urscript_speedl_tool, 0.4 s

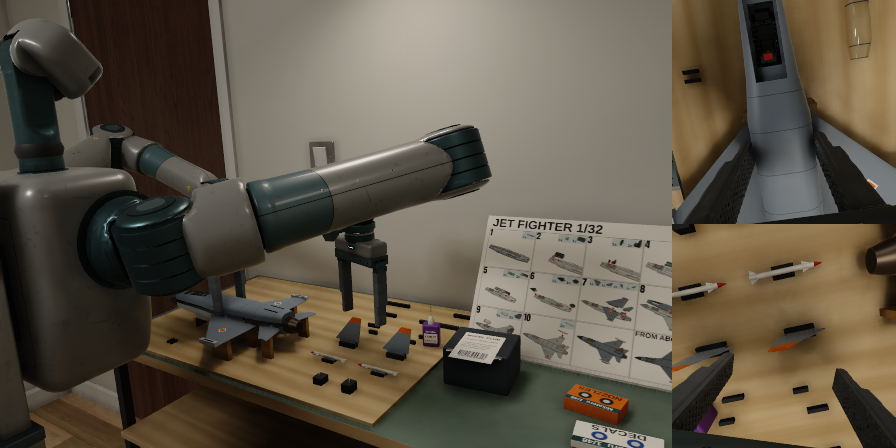R 34 431 1114, 0 100 1, -57 -1 82, 107. L -281 427 1223, 0 100 0, 57 0 82, 64. Base. Camera 1315, -1 20 98, 100 6 0

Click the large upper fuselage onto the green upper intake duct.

speedl(in_tool([0.000, 0.000, 0.000, 0.00, 0.00, 0.00]), a=5) # right
rq_move(42) # right
speedl(in_tool([0.000, 0.000, 0.012, 0.00, -0.02, 0.00]), a=5) # left
rq_move(140) # left
set_base([0.000, 0.000, 0.000])
